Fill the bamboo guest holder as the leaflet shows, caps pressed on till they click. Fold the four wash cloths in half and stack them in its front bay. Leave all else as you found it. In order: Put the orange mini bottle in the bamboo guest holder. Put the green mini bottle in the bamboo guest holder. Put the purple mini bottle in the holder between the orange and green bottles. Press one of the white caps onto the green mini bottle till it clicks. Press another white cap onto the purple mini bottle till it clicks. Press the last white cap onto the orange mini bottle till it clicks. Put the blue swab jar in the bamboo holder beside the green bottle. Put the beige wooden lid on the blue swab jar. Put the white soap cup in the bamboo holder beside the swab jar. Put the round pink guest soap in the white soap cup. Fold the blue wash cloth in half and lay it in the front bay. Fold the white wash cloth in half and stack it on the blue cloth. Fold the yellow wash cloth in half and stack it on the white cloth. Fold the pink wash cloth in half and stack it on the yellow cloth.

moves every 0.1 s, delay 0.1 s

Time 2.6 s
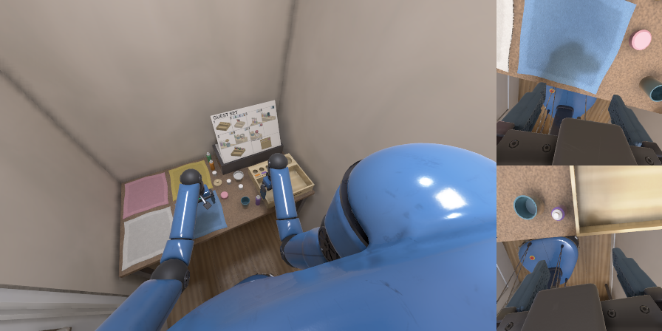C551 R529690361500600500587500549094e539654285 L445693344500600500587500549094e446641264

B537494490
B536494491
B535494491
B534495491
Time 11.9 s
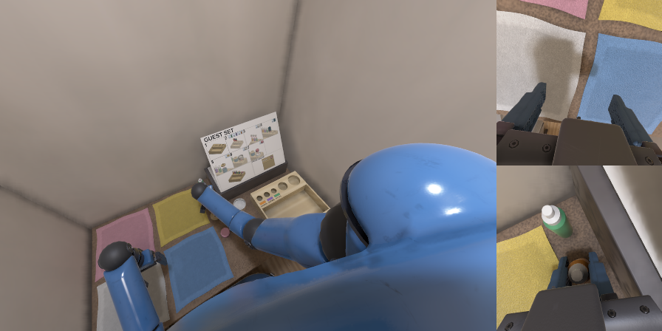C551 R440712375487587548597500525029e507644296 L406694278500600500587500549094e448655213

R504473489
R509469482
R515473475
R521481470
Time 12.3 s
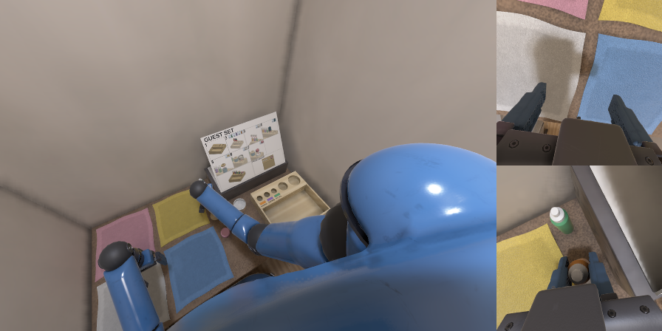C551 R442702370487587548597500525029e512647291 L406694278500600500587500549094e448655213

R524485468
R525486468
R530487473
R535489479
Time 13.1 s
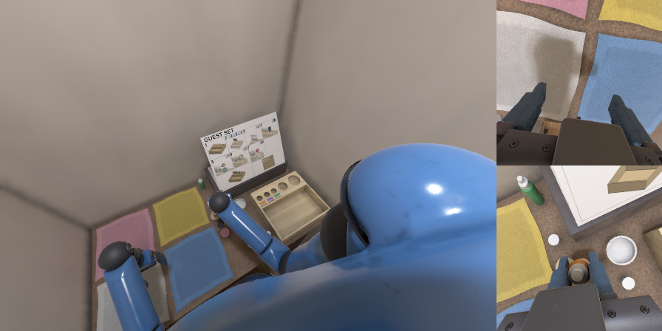C551 R469689350487587548597500526029e537655272 L406694278500600500587500549094e448655213

R543497507
R542498508
R541499509
R541500511
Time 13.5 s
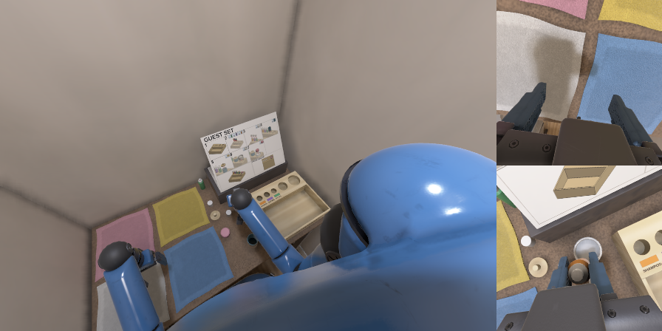C551 R488688352487587548597501526029e545655263 L406694278500600500587500549094e448655213

R540502515
R538503518
R534504517
R528505515
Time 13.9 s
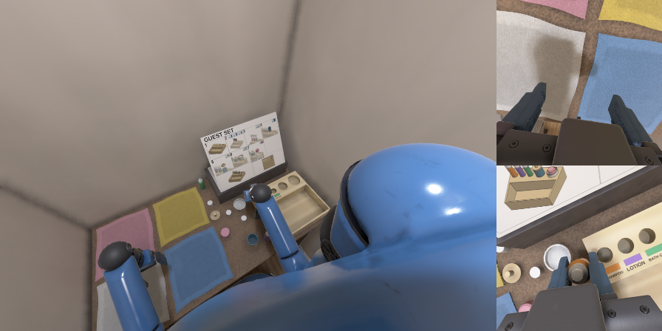C551 R506689359487587548597501526029e545655259 L406694278500600500587500549094e448655213

R518509510
R508511504
R502506501
hold
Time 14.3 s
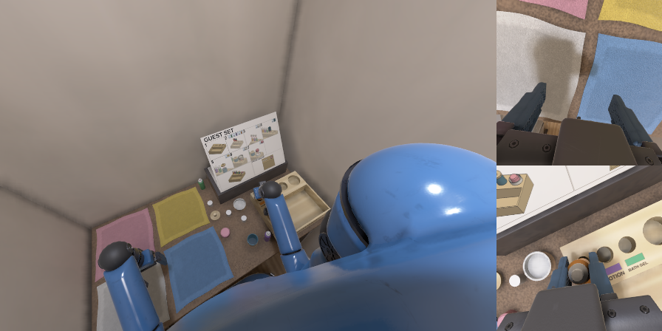C551 R514693363487587548597500525029e543655259 L406694278500600500587500549094e448655213

hold
hold
hold
R500501500
R500503501
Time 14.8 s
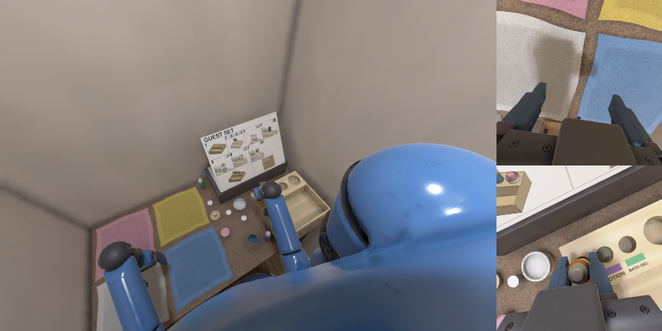C551 R514693363487587548597500525029e543655259 L406694278500600500587500549094e448655213

R500504501
R501504501
R501505500
R500506500
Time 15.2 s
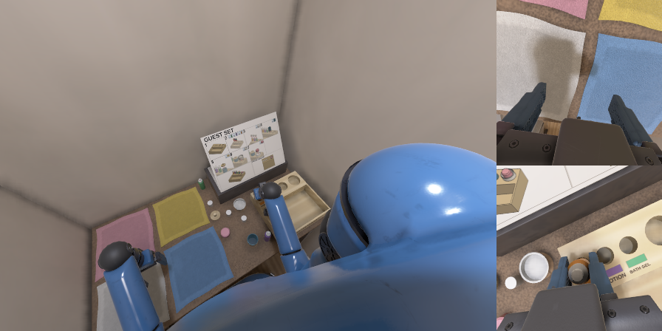C551 R514695364487587548597500525029e543655259 L406694278500600500587500549094e448655213

R500505500
R500505500
R500505499
R500505499
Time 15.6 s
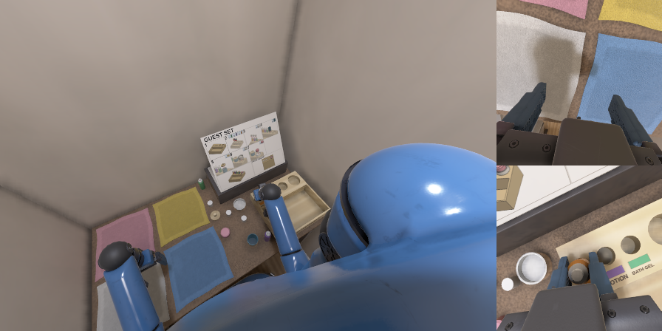C551 R514698364487587548597500525029e543655259 L406694278500600500587500549094e448655213

R500505500
R500505500
R500505500
R500506500
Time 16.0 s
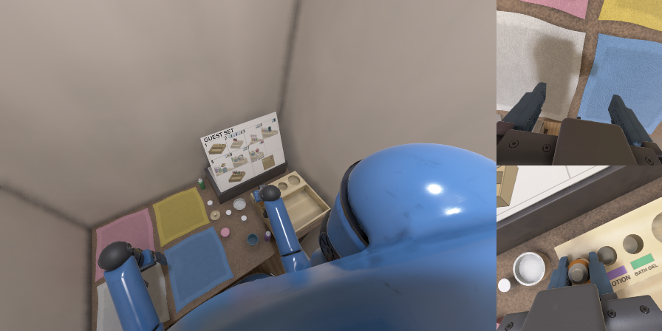C551 R514700364487587548597500525029e543655259 L406694278500600500587500549094e448655213

R500505500
R500500500
hold
R500500501
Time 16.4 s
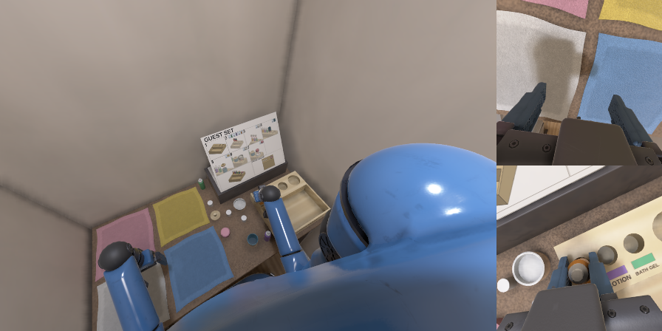C551 R514701364487587548597500525029e543655259 L406694278500600500587500549094e448655214

hold
hold
hold
R500500499500500500515
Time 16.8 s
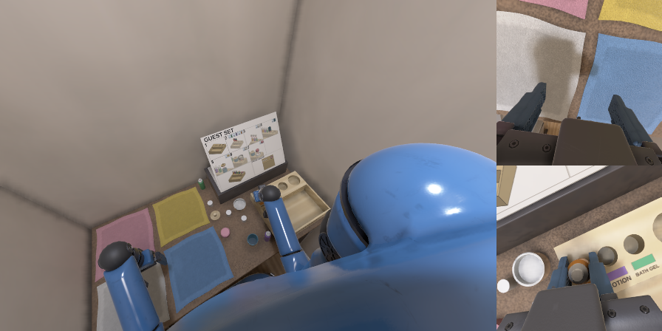C551 R514701364487587548597500525029e543655259 L406694278500600500587500549094e448655213

hold
hold
hold
hold
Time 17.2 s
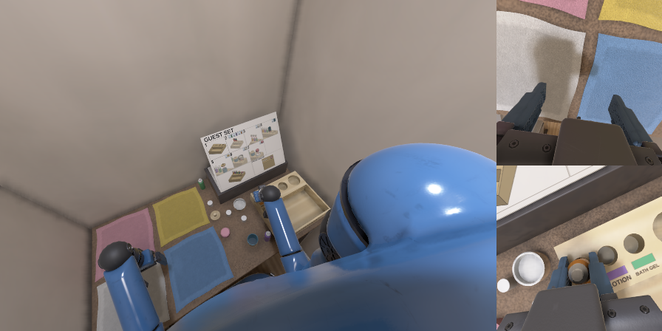C551 R514701364487587548597500525034e543654258 L406694278500600500587500549094e448655213

hold
hold
hold
R501492496
R503483491
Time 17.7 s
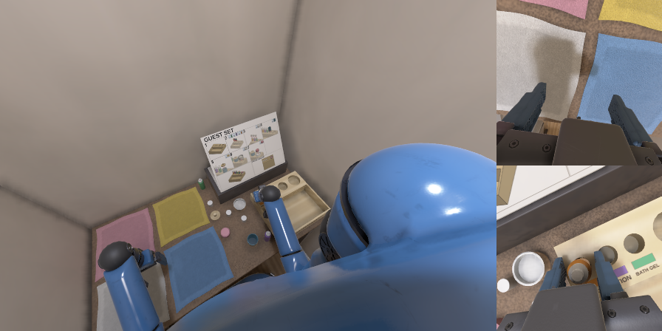C551 R514700364487587548597500525044e543655259 L406694278500600500587500549094e448655213

R504474485
R503467481500501500500
R493468479
R480475481
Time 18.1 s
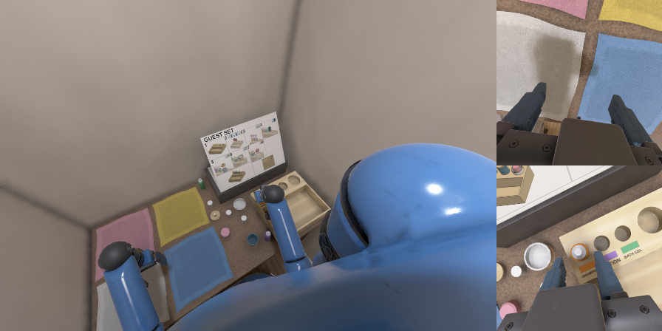C551 R515688357488587549597500524044e545654254 L406694278500600500587500549094e448655213

R468486484
R460495488
R457498490
R457498490
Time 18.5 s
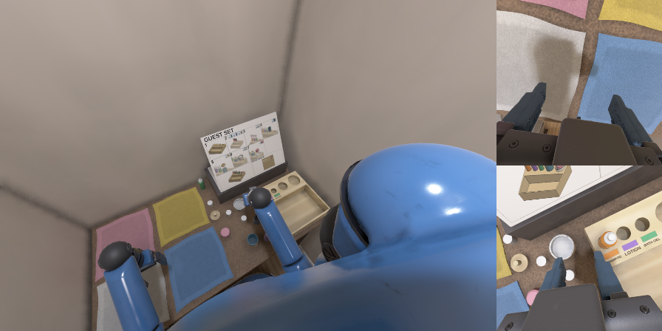C551 R498682349488587549597500524044e548654257 L406694278500600500587500549094e448655213

R457498491
R457499494
R456500498
R456500501
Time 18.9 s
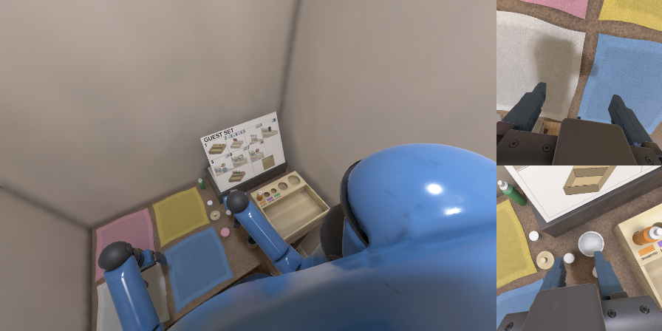C551 R481682347488587549597500524044e545655264 L406694278500600500587500549094e448655213

R456501505
R457502508
R458502511
R460503514
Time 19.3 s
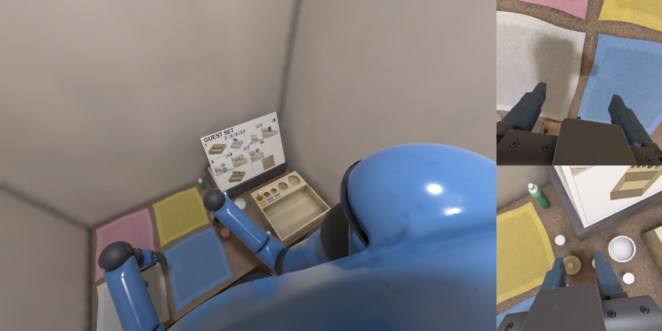C551 R462683349488587548597500524044e533655274 L406694278500600500587500549094e448655213

R462506518
R466508523
R472511529
R477514533
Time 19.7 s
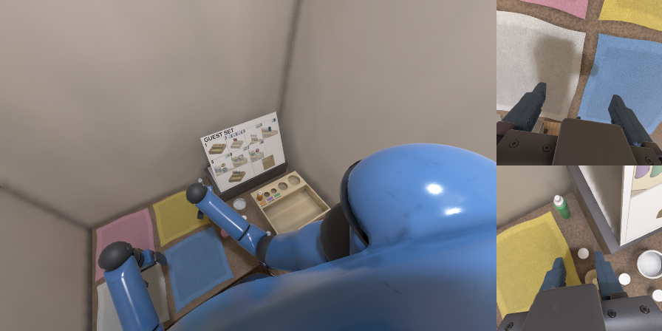C551 R445686358488587548597500524044e518651284 L406694278500600500587500549094e448655213

R481516536
R484516537
R487514533
R489512528
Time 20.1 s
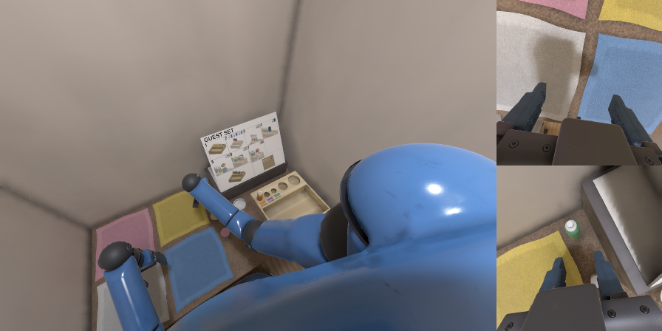C551 R436694376488587548597500524044e505643297 L406694278500600500587500549094e448655213

R492509522
R495506515
R499503507
R501501502
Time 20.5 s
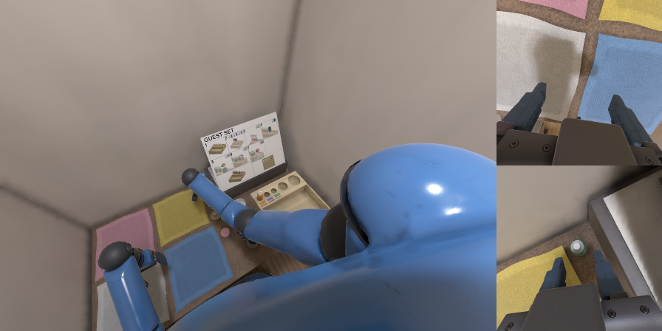C551 R433697383488587548597500524044e501639302 L406694278500600500587500549094e448655213

hold
R500500500
hold
hold
R500503502
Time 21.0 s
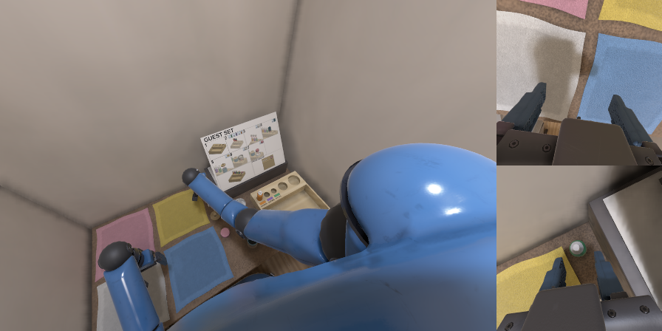C551 R433697383488587548597500524044e501639303 L406694278500600500587500549094e448655213

R499508504
R498512507
R497516509
R497519510
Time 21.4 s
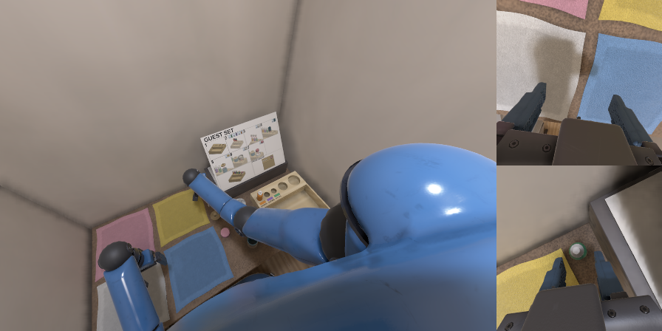C551 R433700385488587548597500524044e499637304 L406694278500600500587500549094e448655213

R497518510500499500500
R497516509
R498514507
R499510505
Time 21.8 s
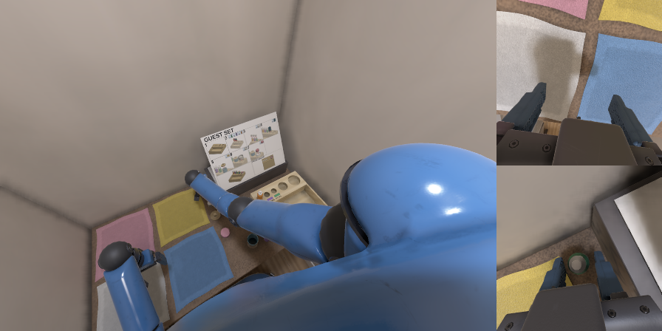C551 R432709389488587548597500525044e495631310 L406694278500600500587500549094e448655213

R499506504
R499503502
hold
hold
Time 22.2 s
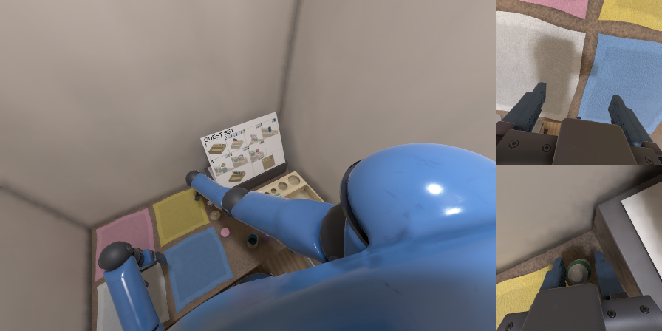C551 R431712391487587548597500525044e491625314 L406694278500600500587500549094e448655213

hold
R500499499500500500493
hold
R500500500
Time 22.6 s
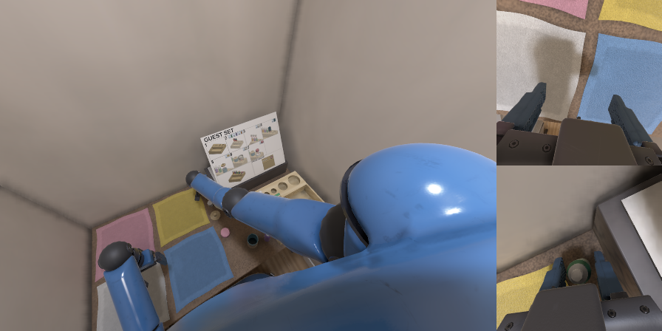C551 R431712391487587548597500525044e491625314 L406694278500600500587500549094e448655213

hold
R500500500500500500493
hold
R500499500501500500493
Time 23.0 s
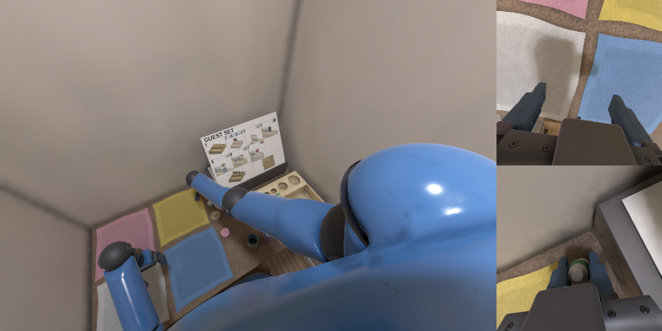C551 R431712391487587548597500525030e491625314 L406694278500600500587500549094e448655213

hold
R501500500500500500493
hold
hold
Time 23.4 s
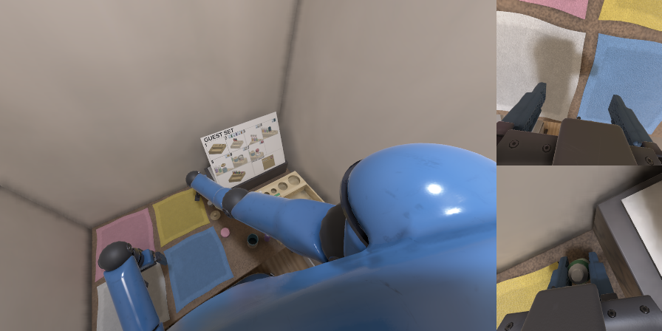C551 R431712391487586549597500525029e491625314 L406694278500600500587500549094e448655213

hold
R501492495
R502484490
R504478484
R507474479500500500500
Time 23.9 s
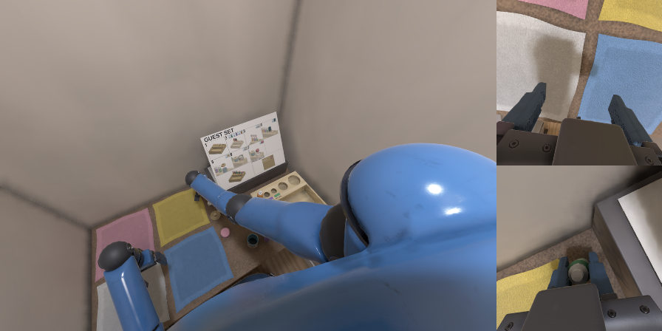C551 R432709389487587548597500525029e495631309 L406694278500600500587500549094e448655213

R511476472
R516482466
R520487462
R521489461
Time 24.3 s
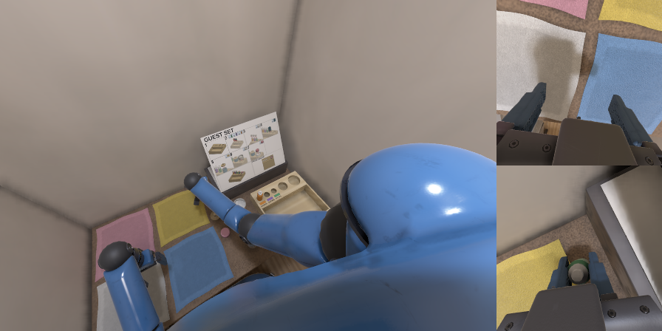C551 R438698375487587549597500525029e509645294 L406694278500600500587500549094e448655213

R522490461
R524491462
R527491465
R531491469
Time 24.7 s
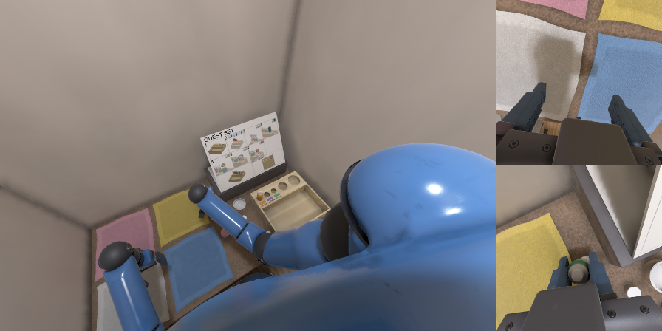C551 R446694360487586549597500525029e518651284 L406694278500600500587500549094e448655213

R537493475
R541494481
R543495487
R545496492
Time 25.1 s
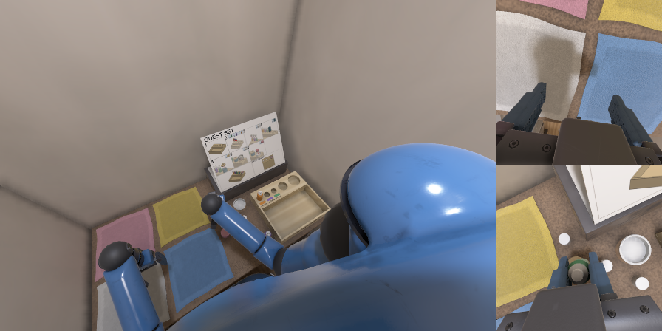C551 R462690348487587548597500525029e533655274 L406694278500600500587500549094e448655213

R546497494
R545497495
R545497496
R545497498
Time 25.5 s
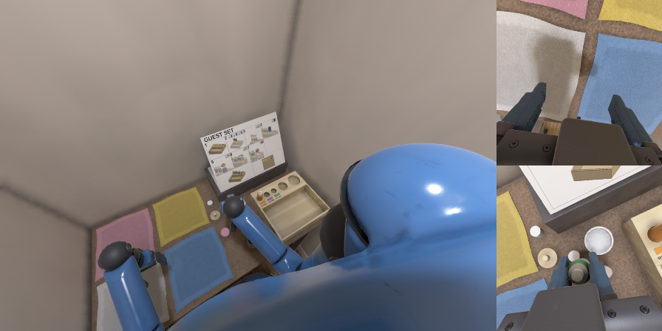C551 R485689345487587548597500526029e549654260 L406694278500600500587500549094e448655213

R545497501
R545497505
R545498509
R543499513
